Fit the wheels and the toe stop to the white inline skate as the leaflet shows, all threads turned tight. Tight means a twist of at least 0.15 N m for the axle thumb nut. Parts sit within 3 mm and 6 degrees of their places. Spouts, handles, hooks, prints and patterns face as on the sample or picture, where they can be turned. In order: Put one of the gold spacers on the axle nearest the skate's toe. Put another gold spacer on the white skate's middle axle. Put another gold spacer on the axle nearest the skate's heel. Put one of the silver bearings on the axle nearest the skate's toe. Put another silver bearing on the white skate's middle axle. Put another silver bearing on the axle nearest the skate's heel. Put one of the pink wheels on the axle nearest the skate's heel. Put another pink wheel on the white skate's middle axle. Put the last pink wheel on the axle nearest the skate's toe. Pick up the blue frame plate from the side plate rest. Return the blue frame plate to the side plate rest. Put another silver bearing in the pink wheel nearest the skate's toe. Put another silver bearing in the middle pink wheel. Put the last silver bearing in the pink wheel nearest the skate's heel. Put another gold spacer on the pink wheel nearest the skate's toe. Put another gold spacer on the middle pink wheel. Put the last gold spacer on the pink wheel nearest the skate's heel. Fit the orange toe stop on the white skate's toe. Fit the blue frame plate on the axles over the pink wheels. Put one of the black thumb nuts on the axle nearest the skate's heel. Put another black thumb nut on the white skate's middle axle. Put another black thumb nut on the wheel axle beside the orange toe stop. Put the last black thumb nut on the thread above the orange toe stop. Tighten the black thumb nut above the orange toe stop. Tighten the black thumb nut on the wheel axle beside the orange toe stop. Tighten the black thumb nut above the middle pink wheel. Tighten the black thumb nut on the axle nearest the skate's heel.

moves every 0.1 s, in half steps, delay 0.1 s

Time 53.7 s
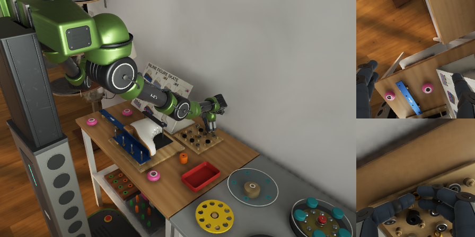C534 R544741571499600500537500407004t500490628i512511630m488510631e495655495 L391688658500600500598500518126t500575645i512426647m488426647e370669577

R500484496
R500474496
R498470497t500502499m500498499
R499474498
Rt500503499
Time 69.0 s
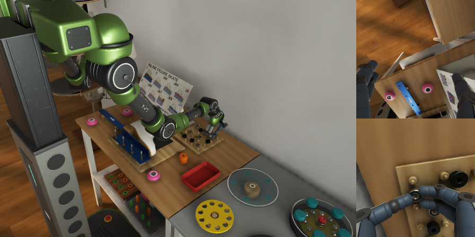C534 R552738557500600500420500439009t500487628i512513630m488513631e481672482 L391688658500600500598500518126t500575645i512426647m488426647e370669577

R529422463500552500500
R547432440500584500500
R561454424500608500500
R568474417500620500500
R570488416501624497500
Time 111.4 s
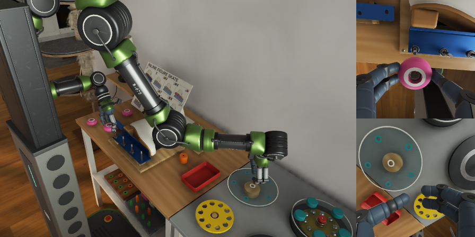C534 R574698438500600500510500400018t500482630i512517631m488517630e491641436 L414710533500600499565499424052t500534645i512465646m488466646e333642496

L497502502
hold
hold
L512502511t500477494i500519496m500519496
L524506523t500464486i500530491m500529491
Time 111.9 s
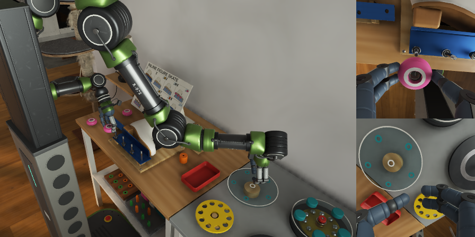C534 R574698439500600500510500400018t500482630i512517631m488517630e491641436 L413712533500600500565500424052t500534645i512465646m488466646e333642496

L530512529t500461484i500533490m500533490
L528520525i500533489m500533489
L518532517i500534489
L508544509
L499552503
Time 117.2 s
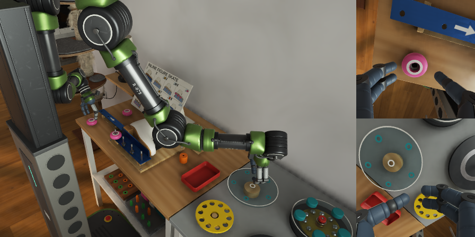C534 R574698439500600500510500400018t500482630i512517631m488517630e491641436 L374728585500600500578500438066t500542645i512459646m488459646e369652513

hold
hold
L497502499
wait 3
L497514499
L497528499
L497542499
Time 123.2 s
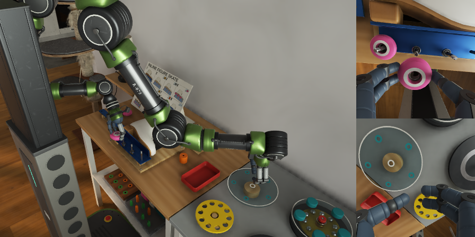C534 R574698439500600500510500400018t500482630i512517631m488517630e491641436 L426712518499600499565500424052t500534645i512465647m488465646e331645514

L518502517t500465486i500530491m500530491
L528506525t500461484i500533490m500533490
L531514528i500533489m500533489
L525526522
L514538515
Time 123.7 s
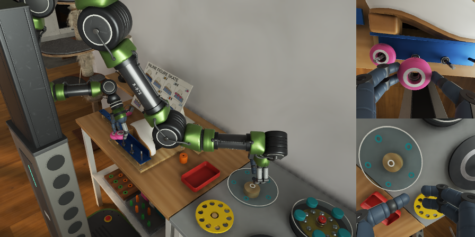C534 R574698439500600500510500400018t500482630i512517631m488517630e491641436 L431714522499600499565500424050t500533644i512466646m488466646e337647513

L504548507
L498552501
L497546499
hold
hold
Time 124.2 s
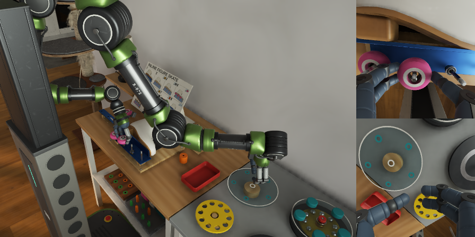C534 R574698439500600500510500400018t500482630i512517631m488517630e491641436 L432723523499600499565500424050t500533644i512466646m488466646e340648514

hold
hold
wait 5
L497506499
L497512499
L497520499
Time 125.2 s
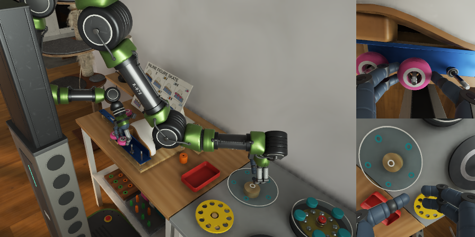C534 R574698439500600500510500400018t500482630i512517631m488517630e491641436 L432724523499600499565500424050t500533644i512466646m488466646e340648514

L498522501
L496526500
L496528500
L496524500
hold
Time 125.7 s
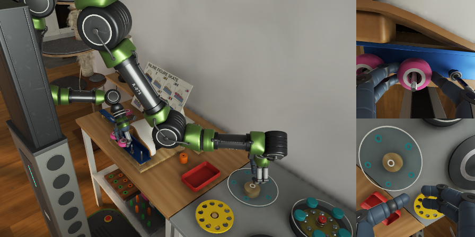C534 R574698438500600500510500400018t500482630i512517631m488517630e491641436 L432727523500600500565500424050t500533644i512466646m488466646e341648514

L496512500
L496506500
L496504500
hold
hold
hold
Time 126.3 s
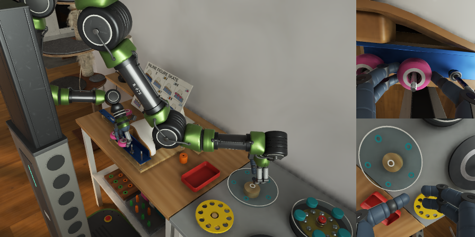C534 R574698438500600500510500400018t500482630i512517631m488517630e491641436 L432727523499600500565500424050t500533644i512466646m488466646e341648514

Lt500470490i500525494m500525494
L496502500t500489498i500509499m500509499
L496488500t500501500i500499500m500499500
L496470500t500502500i500498500m500498500
L497444499t500503500i500497500m500497500
L497424502t500503500i500497500m500497500
L495414518t500507501i500495500m500495500
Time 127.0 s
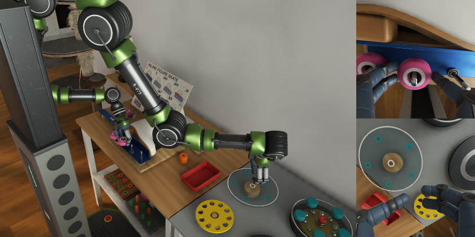C534 R575698439500600500510500400018t500482630i512517631m488517630e491641436 L432723523499600499565500424056t500536644i512463646m488463646e340648514

L492414540502500499500t500506501i500497500m500496500
L488432583i500498500m500498500
L485454623
L481476651
L480490664
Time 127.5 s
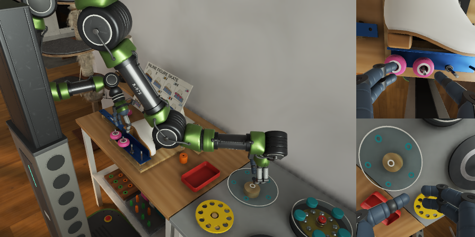C534 R574698438500600500510500400018t500482630i512517631m488517630e491641436 L431708533500600500565500424066t500542645i512459646m488459646e342648509

L478498668
L476500669
L476500669
L476500669
L477502670503498501500
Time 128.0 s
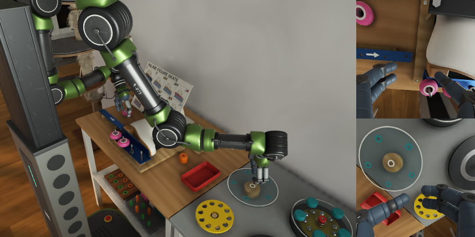C534 R574698439500600500510500400018t500482630i512517631m488517630e491641436 L427707566500600499565499424066t500542645i512459646m488459646e361652513

L476506669
L478522665
L479542655
L483576627
L485600597
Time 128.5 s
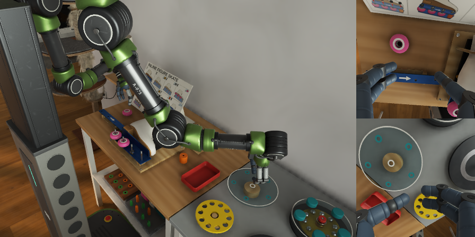C534 R574698439500600500510500400018t500482630i512517631m488517630e491641436 L423710599500600500566500425066t500542645i512459646m488459646e374651535

L488600557
L492582529
L496552509
hold
hold
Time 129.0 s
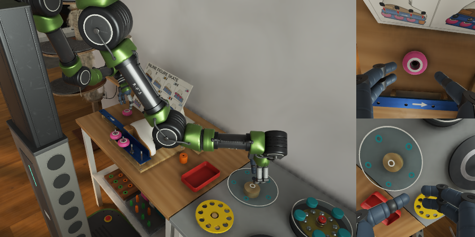C534 R574698439500600500510500400018t500482630i512517631m488517630e491641436 L421727612500600500566500425066t500542645i512459646m488459646e378648548

hold
hold
L497514499
L498528501498500501500
L498542501
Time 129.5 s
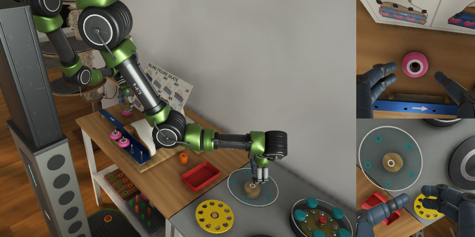C534 R574698439500600500510500400018t500482630i512517631m488517630e491641436 L422730612500600500566500425066t500542645i512459646m488459646e379648548

L498546501
L497544499
L497534499
hold
hold
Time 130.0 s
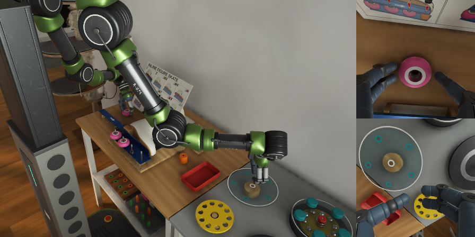C534 R574698439500600500510500400018t500482630i512517631m488517630e491641436 L422738612499600500566500425066t500542645i512459646m488459646e380646553

L497502499
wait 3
Lt500495500i500505500m500505500
hold
Lt500495500i500505500m500505500
Lt500495500i500505500m500505500
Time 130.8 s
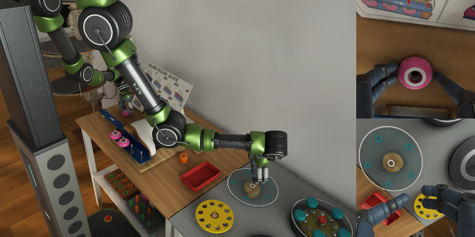C534 R574698439500600500510500400018t500482630i512517631m488517630e491641436 L421739612499600500566500425059t500539645i512463646m488463646e380646553

Lt500495500i500505500m500505500
Lt500500501i500500501m500505500
Lt500497500i500502500m500502500
Lt500491498i500506499m500505499
Lt500486497i500510498m500508499
Lt500486497i500510498m500510498
Lt500486497i500512498m500511498
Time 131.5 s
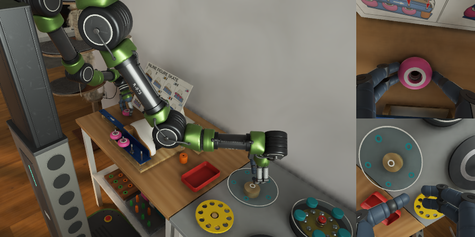C534 R574698439500600500510500400018t500482630i512517631m488517630e491641436 L421739612499600500566500425052t500535645i512465647m488466646e380646553

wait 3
L500486500
L499472498
L500444496
L499418487
L502394458
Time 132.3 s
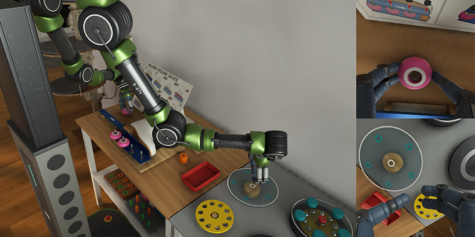C534 R574698439500600500510500400018t500482630i512517631m488517630e491641436 L422735612500600500566500425052t500534645i512465647m488466646e380647551

L505384426
L509398386
L512418358
L515438339
L520448332
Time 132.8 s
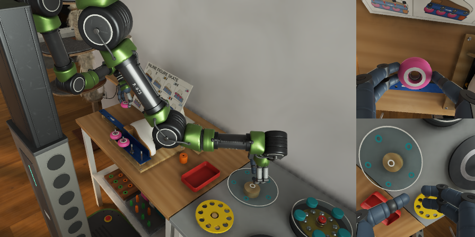C534 R574698439500600500510500400018t500482630i512517631m488517630e491641436 L423715597499600500566501425052t500534645i512465647m488466646e373652533

L521454331
L523456330
L526458330
L527458332
L529458331
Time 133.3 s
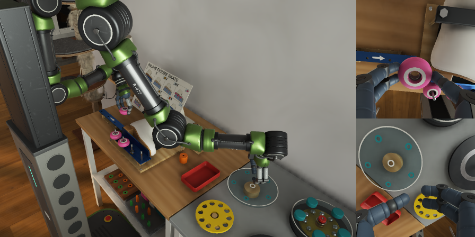C534 R574698438500600500510500400018t500482630i512517631m488517630e491641436 L429705560499600501566501425052t500534645i512465647m488466646e356651511

L529458331
L526458330
L526460330
L524468331496502498500
L525486336
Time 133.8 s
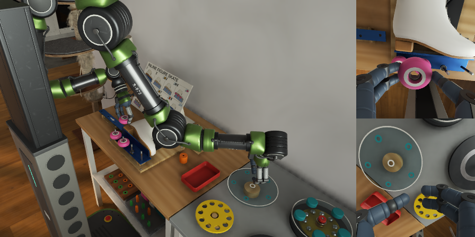C534 R574698439500600500510500400018t500482630i512517631m488517630e491641436 L435697527499600501566502425052t500534645i512465647m488466646e341649515

L520534362
L514580394
L506598435
L502590466
L500560488
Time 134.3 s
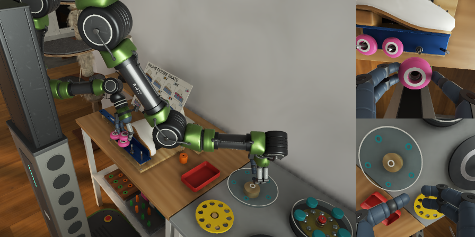C534 R575698439500600500510500400018t500482630i512517631m488517630e491641436 L438704505499600500565501424052t500534645i512465647m488466646e341649523

hold
hold
hold
L497500499
hold
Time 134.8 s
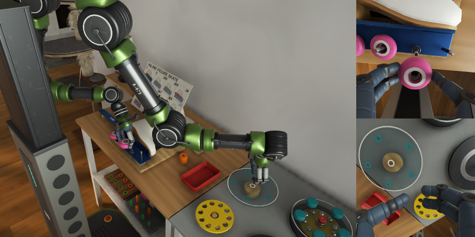C534 R574698439500600500510500400018t500482630i512517631m488517630e491641436 L439712503500600499565500424052t500534645i512465647m488466646e342649524

L503500505t500477494i500519496m500519496
L518502517t500464486i500530491m500530491
L528506525t500461484i500533490m500533490
L531514528m500533489
L523526521t500462484i500534489
L513538513
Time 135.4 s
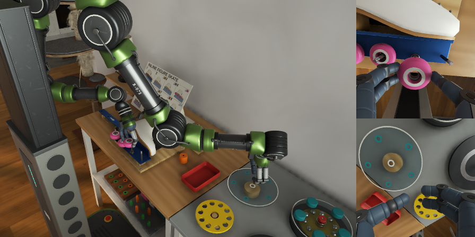C534 R574698439500600500510500400018t500482630i512517631m488517630e491641436 L443713507500600499565500424050t500533644i512466646m488466646e345650522

L503548505
L499552503
L497544502
L496528500
L497514499
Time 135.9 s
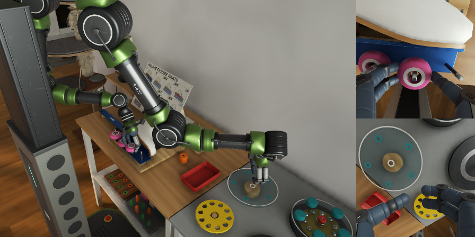C534 R574698439500600500510500400018t500482630i512517631m488517630e491641436 L444722508500600499565500424050t500533644i512465646m488466646e348651522

hold
hold
hold
L497504499
L498512501
L498518501
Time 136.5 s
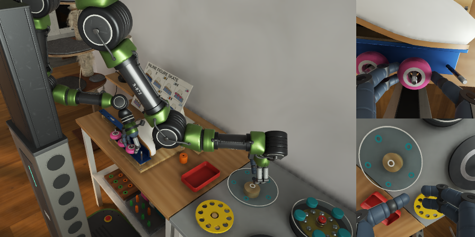C534 R574698439500600500510500400018t500482630i512517631m488517630e491641436 L444724508500600499565500424050t500533644i512465646m488466646e348651522

L498522501
L497524499
L497528499
L496526500
L496520500
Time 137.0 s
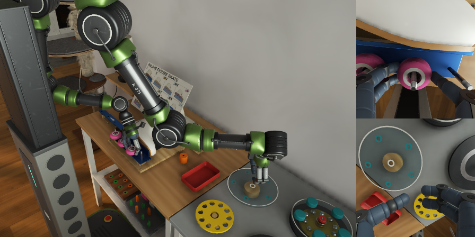C534 R574698438500600500510500400018t500482630i512517631m488517630e491641436 L445727508500600499565500424050t500532644i512465646m488465646e349651522

L496512500
L496506500
L496504500
hold
hold
hold
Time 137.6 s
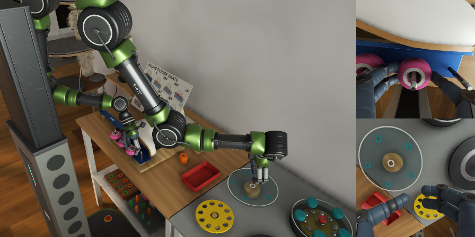C534 R574698439500600500510500400018t500482630i512517631m488517630e491641436 L445727508500600500565500424050t500532644i512465646m488466646e349651522

Lt500471490i500526494m500525494
L496500500t500490498i500509499m500509499
L496484500t500501500i500499500m500499500
L496464500t500502500i500498500m500498500
L497436499t500502500i500497500m500497500
L497414502500498500500t500502500
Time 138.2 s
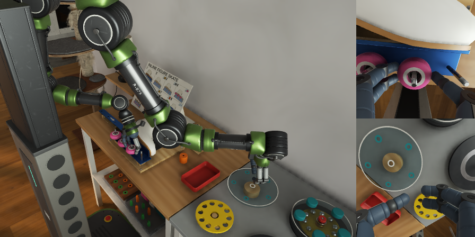C534 R575698439500600500510500400018t500482630i512517631m488517630e491641436 L445722508500600499565500424056t500536644i512462647m488463646e348651522

L493394511502492499500
L486388527502480499500t500502501
L471406567500452500500t500503501
L456438610501422502500
L448474643501400502500
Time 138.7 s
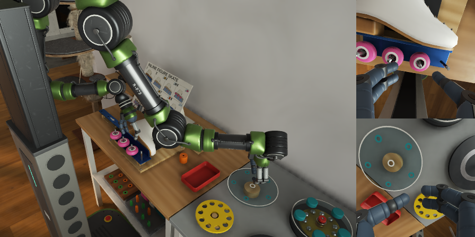C534 R574698438500600500510500400018t500482630i512517631m488517630e491641436 L442704514500600500576500435060t500538645i512461647m488462646e344649521

L446498659499388503500
L451514663487388501500
L454520661472392501500
L459522646455404495500
L463520629439418489500
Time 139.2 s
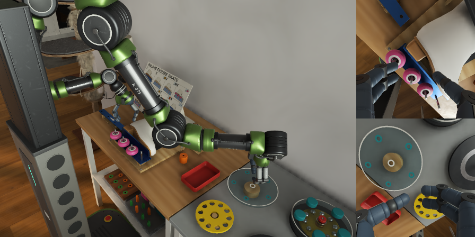C534 R574698438500600500510500400018t500482630i512517631m488517630e491641436 L433704544501599490600499503060t500539645i512461647m488462646e339647507

L464524615426428480500
L465532609416436472500
L466556597419444466500
L471594577432456467500
L478614552454468475500
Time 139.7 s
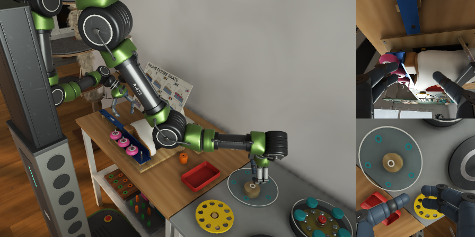C534 R574698439500600500510500400018t500482630i512517631m488517630e491641436 L427711565530579447587500549060t500539645i512461647m488462646e360651507

L486608527476482484500
L492582510490490492500
L494548501
hold
hold
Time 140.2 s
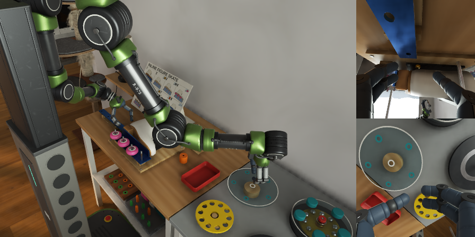C534 R574698439500600500510500400018t500482630i512517631m488517630e491641436 L426728570543567439581500558060t500539645i512461647m488462646e367653519

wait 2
Lt500502501i500499501m500498501
Lt500510502i500491502m500490502
Lt500521503i500479502m500479502
Lt500528501i500471500m500475501
Lt500525498i500476498m500477499
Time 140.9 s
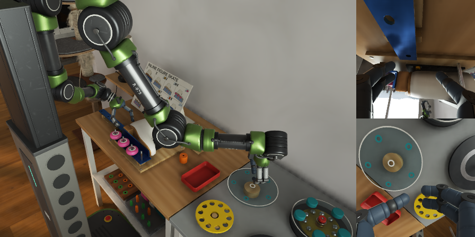C534 R574698439500600500510500400018t500482630i512517631m488517630e491641436 L426729570543567440581500558080t500549647i512452649m488452649e367653519

Lt500516497i500484497m500483497
Lm500491498
hold
Li500499500
L492496505505500504500t500492500i500508500m500508500
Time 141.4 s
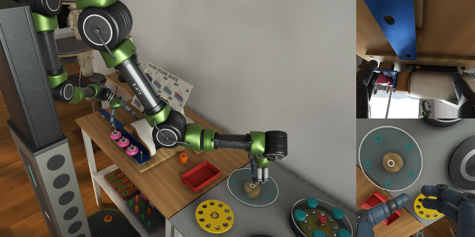C534 R574698439500600500510500400018t500482630i512517631m488517630e491641436 L426729570543567440581500558126t500575645i512426646m488426647e367653519

L478490518517498515500t500488500i500512500m500512500
L457482534535496530500t500488500i500511500m500511500
L434474553555492546500t500489500i500511500m500511500
L414472566572490559500t500489500i500511500m500511500
L405474574581488565500t500489500i500511500m500511500
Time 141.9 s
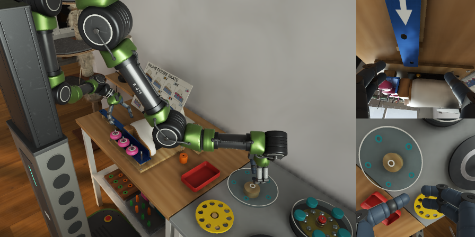C534 R574698439500600500510500400018t500482630i512517631m488517630e491641436 L419727576531584456579502561100t500559646i512442647m488442647e365652513

L411484570577488558500t500489500i500511500m500511500
L431502555561490544500t500489497i500511497m500511497
L455514538541494528500t500489492i500511492m500511492
L475516520522498517500t500488486i500513486m500512486
Lt500488487i500512487m500511487
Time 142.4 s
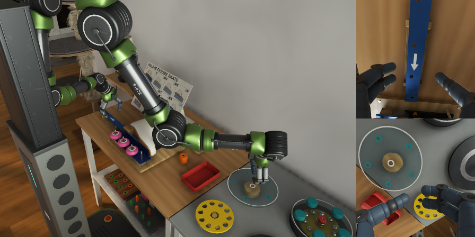C534 R574698438500600500510500400018t500482630i512517631m488517630e491641436 L404726588502600497574500567064t500541641i512460642m488461642e360650500

Lt500491493i500508494m500508494
Lt500494498
Lt500500498i500500498m500500498
Lt500499498i500501498m500501498
Lt500498498i500501498m500501498
L498502501t500494497i500504498m500505498
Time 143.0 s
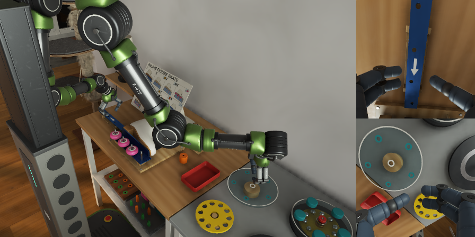C534 R574698438500600500510500400018t500482630i512517631m488517630e491641436 L403727589500600500574500567043t500531630i512470631m488470631e359650500

R497490499e500490500 Lt500486494i500510496m500510496e502492503
R497478499e500480500 Lt500497500i500502500m500502500e501482506
R497466499e500468500 Lt500504503i500498502m500498502e504470510
R497460499e500460500 Lm500496502e505462511
R496458500e500458500 Le505460511
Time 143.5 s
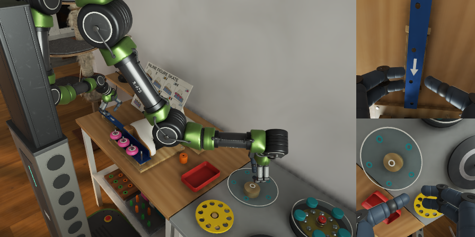C534 R574695438500600500510500400018t500482630i512517631m488517630e491638436 L403727589500600500574500567032t500524628i512475630m488475630e359647501

R496462500e500462500 L497500499t500502500i500499500e505464511
R497470502e500470500 L497498499e503472508
R498480501
hold
hold
